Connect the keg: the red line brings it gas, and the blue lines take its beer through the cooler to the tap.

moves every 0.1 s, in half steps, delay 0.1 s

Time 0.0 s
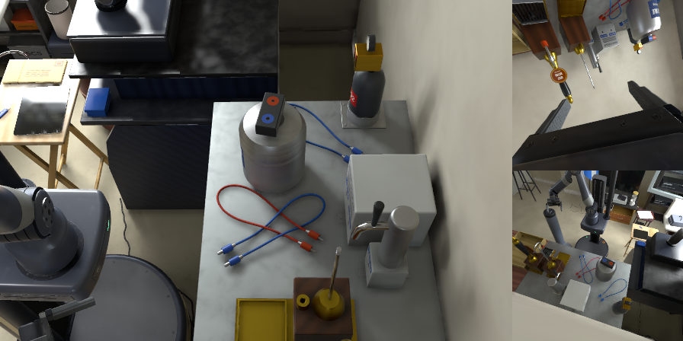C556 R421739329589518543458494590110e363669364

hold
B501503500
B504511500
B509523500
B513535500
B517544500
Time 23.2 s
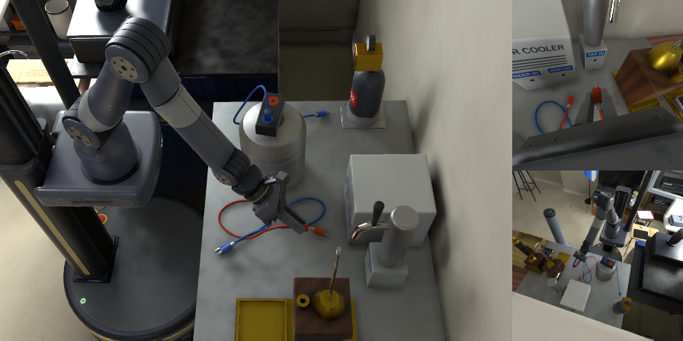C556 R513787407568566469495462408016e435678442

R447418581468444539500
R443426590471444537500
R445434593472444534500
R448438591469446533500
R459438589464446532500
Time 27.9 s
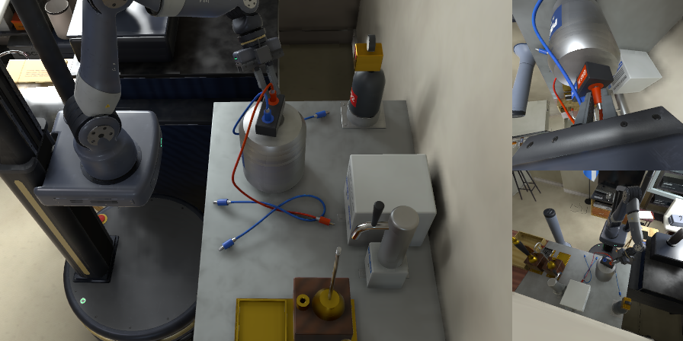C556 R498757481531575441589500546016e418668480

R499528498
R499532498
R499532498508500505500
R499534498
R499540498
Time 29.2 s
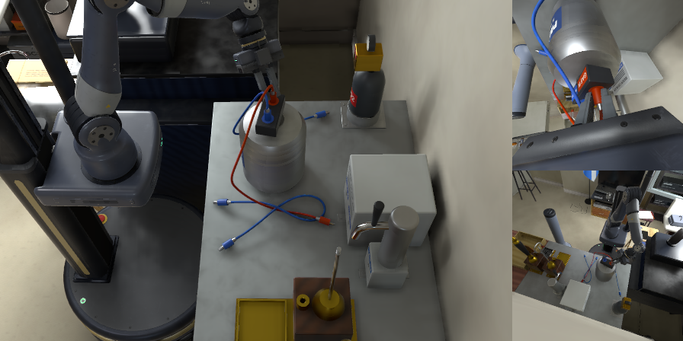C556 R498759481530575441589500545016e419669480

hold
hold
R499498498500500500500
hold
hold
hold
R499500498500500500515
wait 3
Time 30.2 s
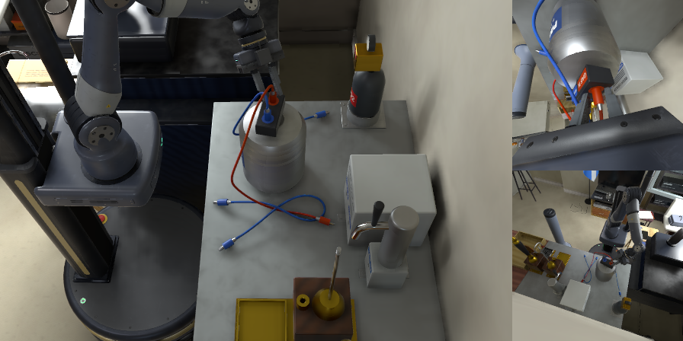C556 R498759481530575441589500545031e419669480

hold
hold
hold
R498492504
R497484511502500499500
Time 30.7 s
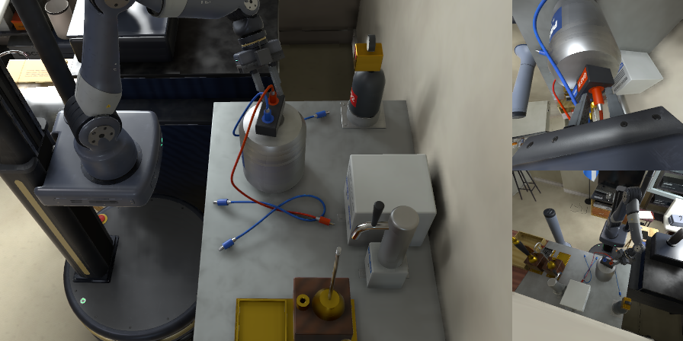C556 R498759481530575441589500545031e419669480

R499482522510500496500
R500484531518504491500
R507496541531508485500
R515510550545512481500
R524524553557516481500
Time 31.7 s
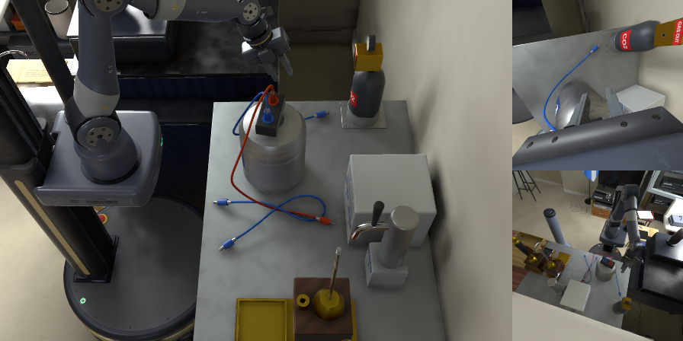C556 R506765507541591498591459502031e416667476

R521550564564536505500
R526556561562540508500
R534566554558546513500
R536572546552550515500
R542584533546556514500
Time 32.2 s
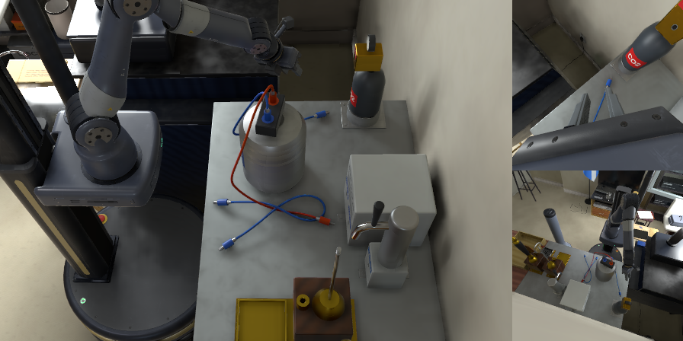C556 R514781523542585533583479448031e429673479

R540592515537560510500
R535598492524566504500
R529598475513568499500
R525592468510562494500
R525582468506550491500
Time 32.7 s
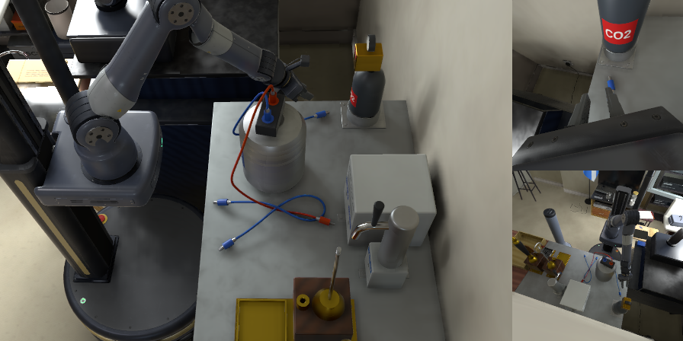C556 R524806522557578524539500408031e447687488

R521556480502530492500
R514532492500514496500
R505512497
R498502497500502500500
hold
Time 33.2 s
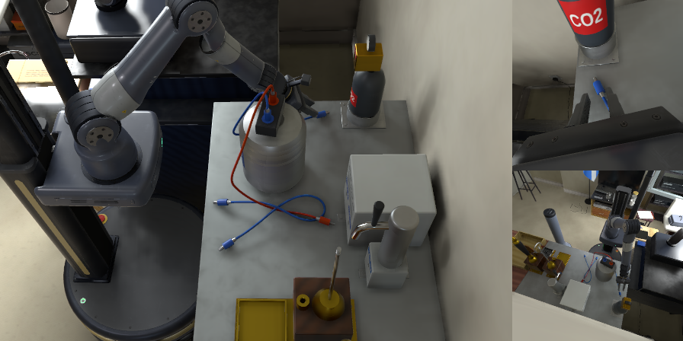C556 R528817519564575513520500402031e455698494

hold
hold
hold
R503504498501500497500
R508508497501500494500
R513516499501498494500
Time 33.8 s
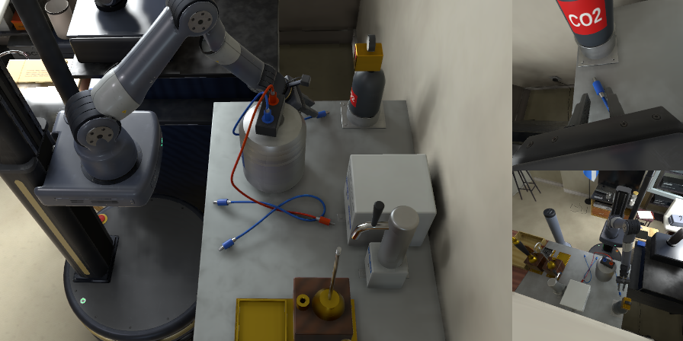C556 R529818519565575513520500402031e455698494

R517520501501498494500
R520522502
R518520503
R513514501
R507508500
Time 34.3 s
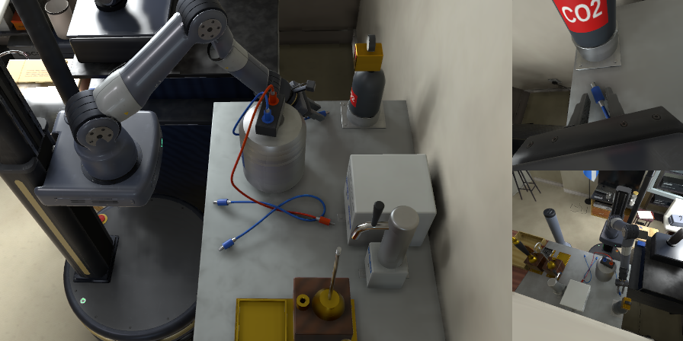C556 R534823520567573514521500402031e459705495

hold
hold
R497498499500500500469
hold
hold
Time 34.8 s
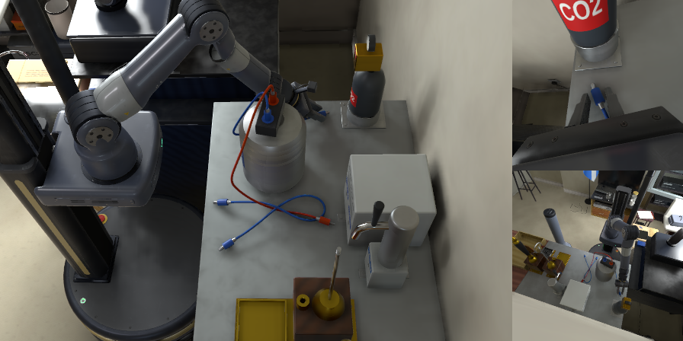C556 R534824520567573514521500402026e460706495

R499498498
hold
hold
hold
hold
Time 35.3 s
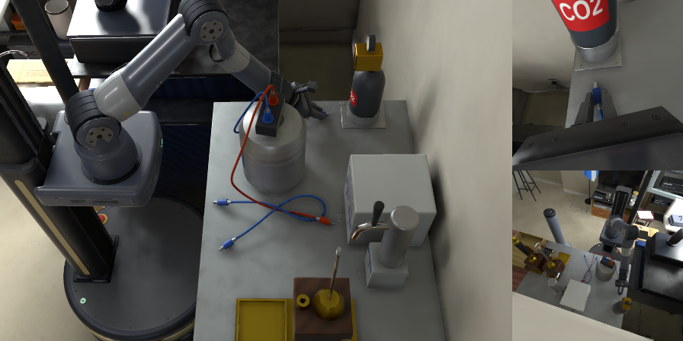C556 R534824520567573514521500402016e460706495

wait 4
R496490498
R494480499
R496462500503500501500
R498446504508500505500
R503426508515498509500
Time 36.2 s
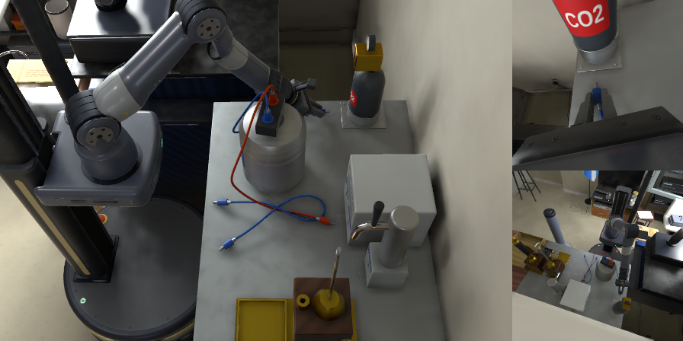C556 R534820520567573515521501402016e458703494

R508408509523496514500
R515394502532496520500
R521390492536496527500
R523394469536498532500
R522406441535500533500
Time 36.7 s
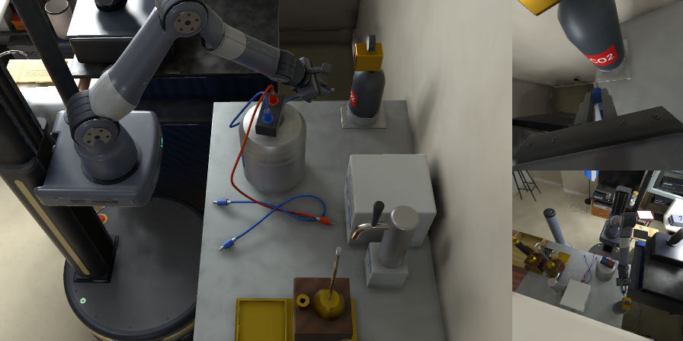C556 R537796521554577534521527406016e450689483

R519424417533500531500
R516440401532498529500
R508460391530496521500
R499476385529494513500
R490494386528492504500
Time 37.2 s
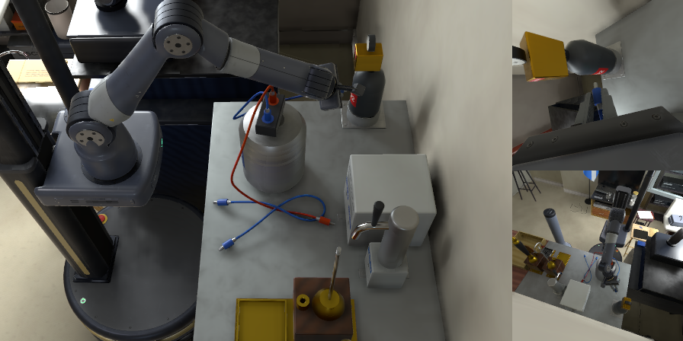C556 R542777499533575558511558419016e452687464

R485508385530492495500
R479526391531496485500
R472540399532502480500
R471552412533514477500
R469564420533528477500
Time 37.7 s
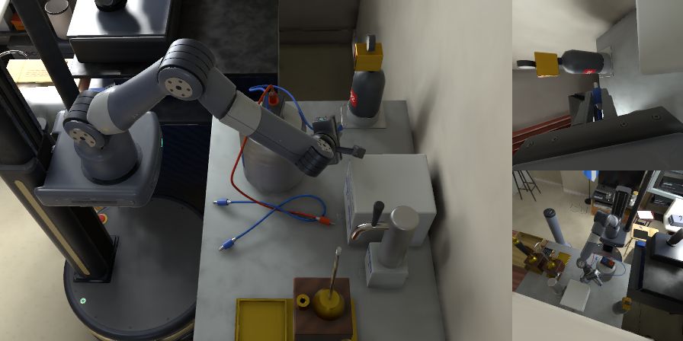C556 R538781469535553577519577439016e456695442

R468578430531540481500
R470586436525550487500
R479586447518550496500
R485578457512544504500
R499560472507532507500
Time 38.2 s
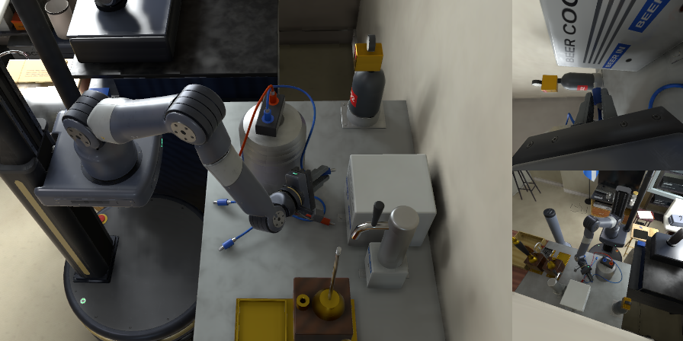C556 R531803450569527568510588454016e460710426

R509540485503520505500
R511516495501508502500
R509504499
hold
hold
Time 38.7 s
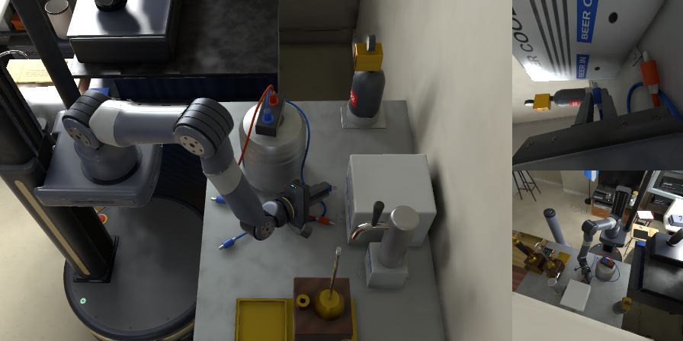C556 R533812446578528556500590457016e463716425

R498498501500500500500
hold
hold
hold
hold
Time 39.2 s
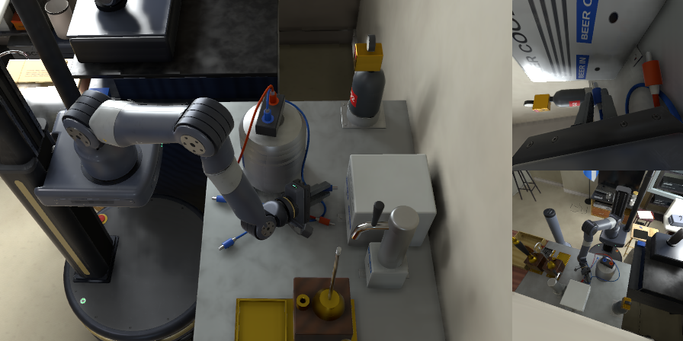C556 R533812446578528556499590456016e463716425

hold
hold
hold
R498498501
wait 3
R501498497
R503500493
R505500492
R505500492
R505500492
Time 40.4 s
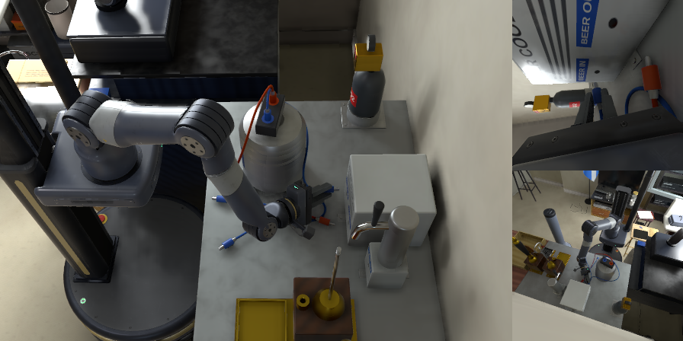C556 R534812445578528556499590456016e463716425

R504500491
R506500491
R506500491
R506500494
R507500496
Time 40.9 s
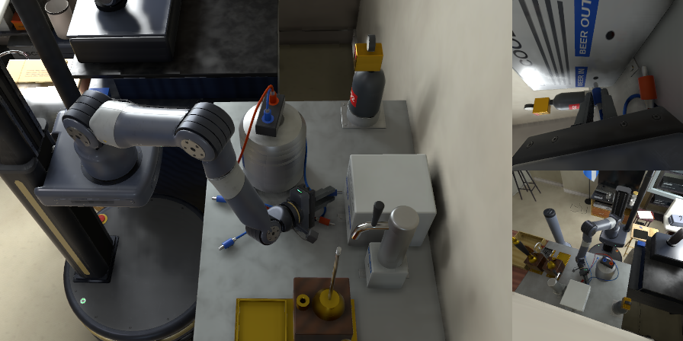C556 R536813443578528556499590457016e463718424

R509500499
R509500499
R509500499
R509500499
R508498502
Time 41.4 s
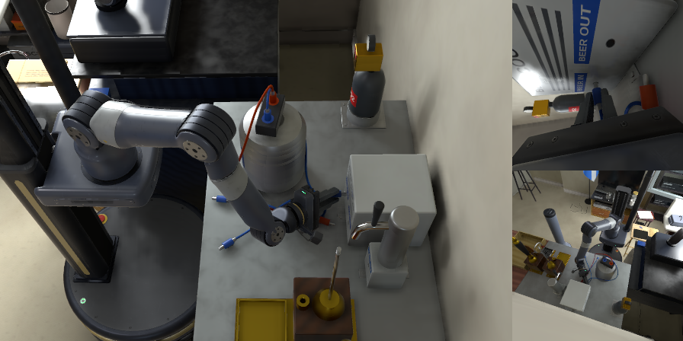C556 R539813442578528556499590457016e464719424

R510496501
R512496500500502500500
R516496499
R520496497499504498500
R521494499500504496500
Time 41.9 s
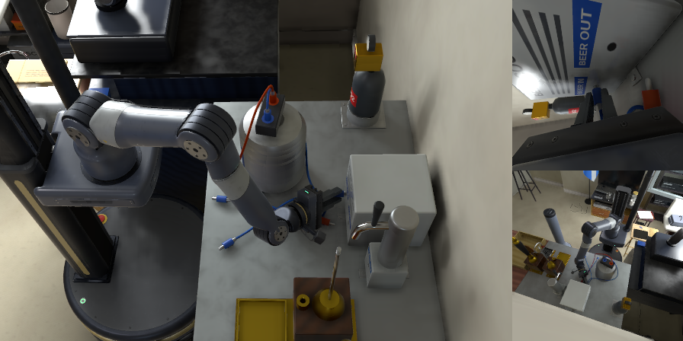C556 R541813442578528556498590457016e464719424

R521494499
R525494499500504496500
R529492498500506496500
R534492498
R538492497
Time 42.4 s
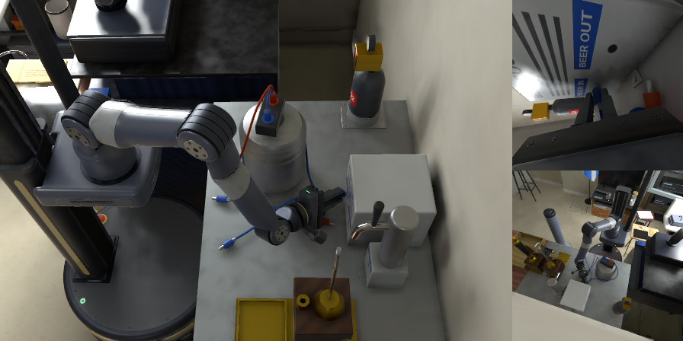C556 R542813442578528556498590457016e465720425

R536492497499506494500
R538490497499508494500
R503502501500500500500
hold
hold
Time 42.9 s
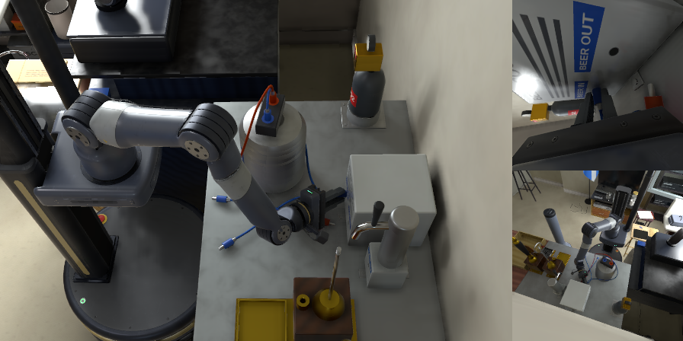C556 R543814442578528556499590456016e465720425

hold
hold
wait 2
R498502501
R494502501
hold
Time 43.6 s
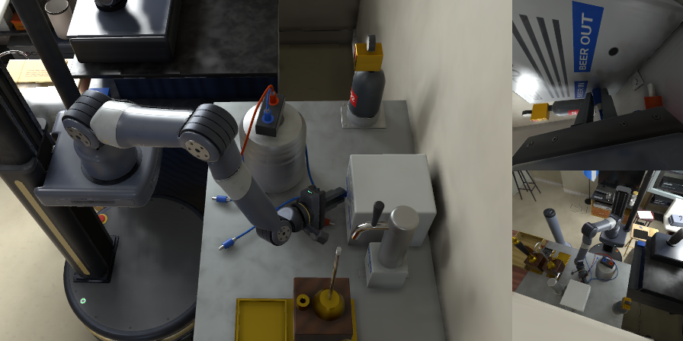C556 R543814442578528556499590456016e465720425

hold
R498498501500500500500
hold
hold
hold
R497498499500500500515
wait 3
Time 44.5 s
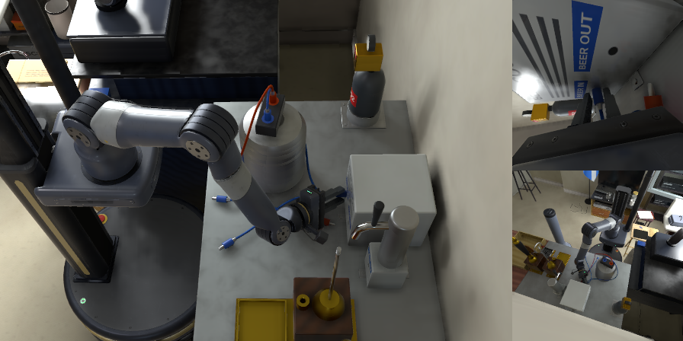C556 R542814442578528555499590456028e465720425

hold
hold
R489498497
R480496491498500501500
R471494483491502501500
R466492476483504499500
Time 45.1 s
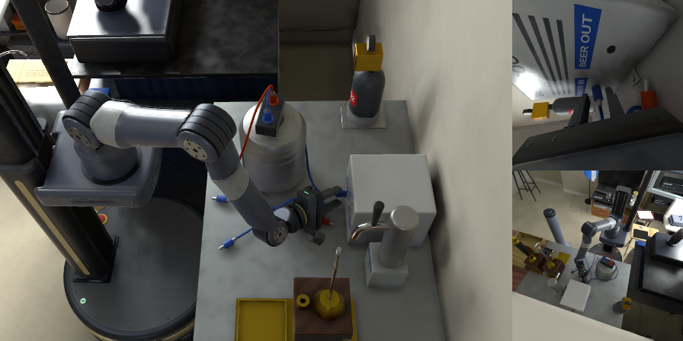C556 R540813441578529555498589455031e464719424

R467492478470508497500
R470496479454510498500
R472500482439510500500
R475504483429510504500
R471504483426508511500
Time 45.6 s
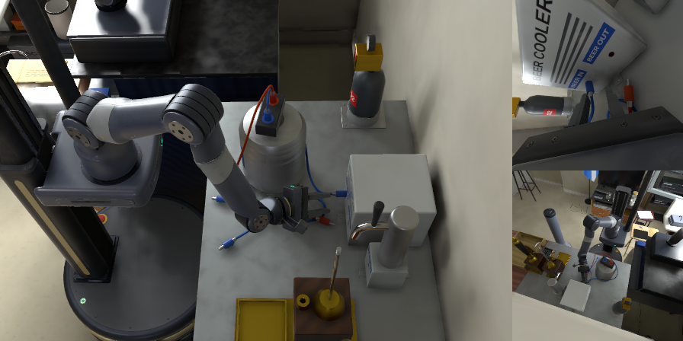C556 R532813435582547533494564424031e458707426

R466502479427504515500
R464504480434498520500
R467508481444496523500
R477510486461494520500
R489514493475494516500
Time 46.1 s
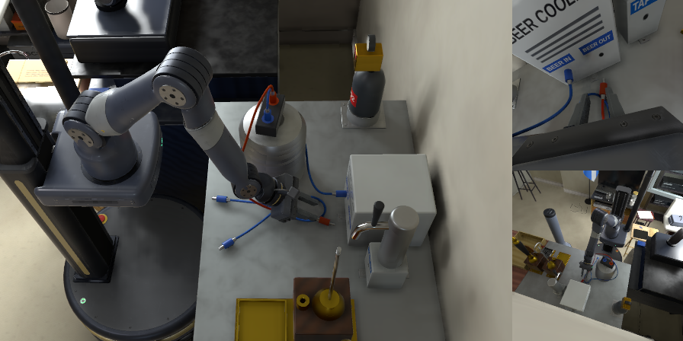C556 R523814430572569499489509401031e454694439

R500514493
R505510497495500503500
hold
R500500500
hold
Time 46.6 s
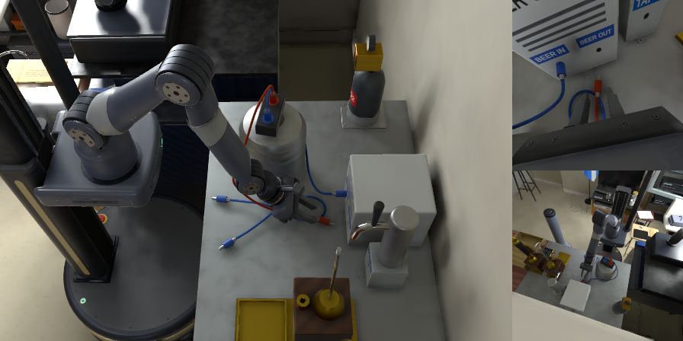C556 R523817429568573494491500400031e455695441

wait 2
R508504497499500498500
R518512496
R527520495501502497500
R531522493
R529524494
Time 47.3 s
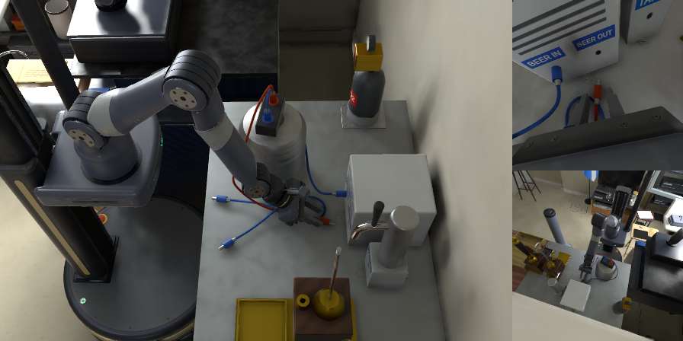C556 R528821428569572493490500400031e458698441

R524522497
R515516498
R509508499
R503504501
R500500500
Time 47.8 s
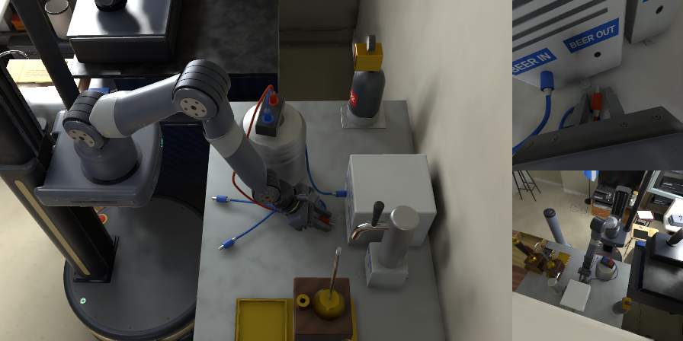C556 R533825427569572493490500400031e462704440

hold
R499498498500502500469
hold
R498498501
hold
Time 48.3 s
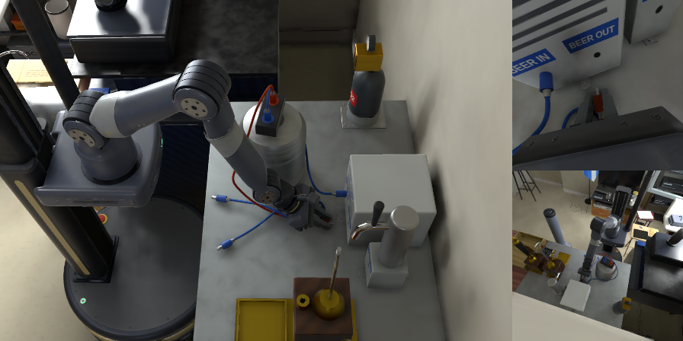C556 R533825427569572492489500401017e462705440

hold
hold
hold
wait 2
R498490501499496498500
R495482503499492498500
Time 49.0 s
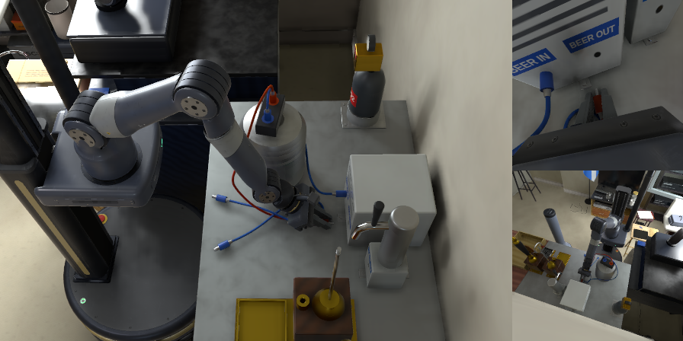C556 R533825427569572493490500401016e462704440

R483480511500486500500
R471484518500478500500
R460492527500470500500
R455502530501468502500
R454508531501470502500
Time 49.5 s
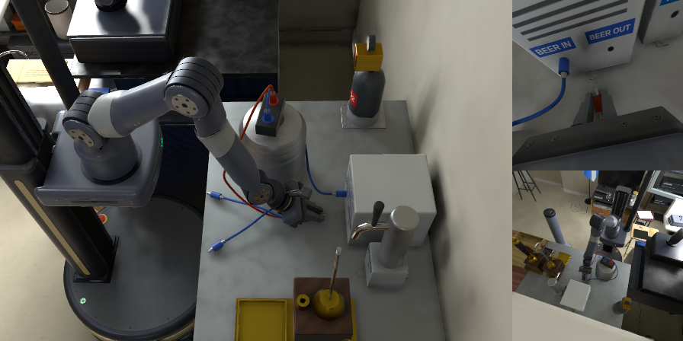C556 R527822432570572506509499400016e459701438

R460510527502474499500
R472512520502482499500
R483512511500490500500
R492508505
R495506503500498500500
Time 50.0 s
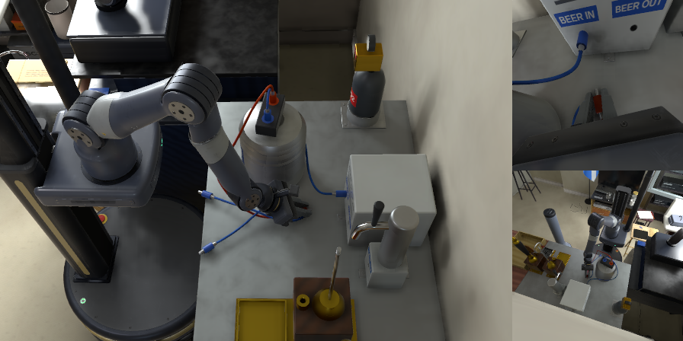C556 R519825437568571518526499403016e458701435

R497504502
hold
hold
R494498501
R491490501499498503500
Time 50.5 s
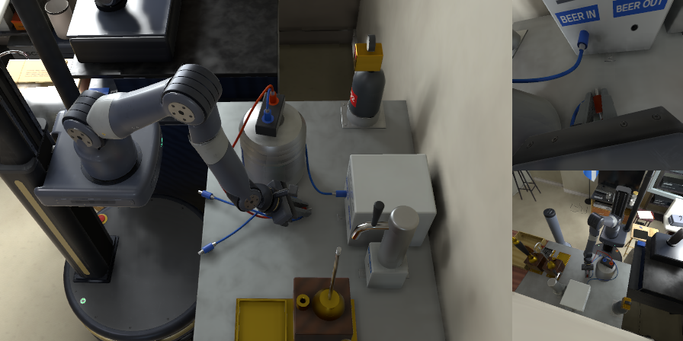C556 R519824437568571518526499404016e458701434

R487492501
R482496502500496500500
R482504502
R485508502
R491506501
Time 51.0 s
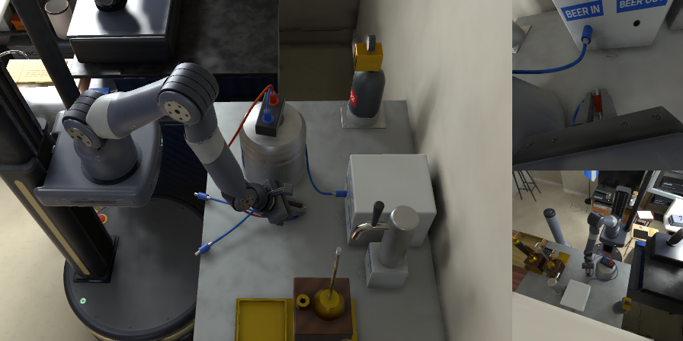C556 R515824437567572520529500404016e457700434

hold
hold
hold
R497500499499500503515
R497498499
hold
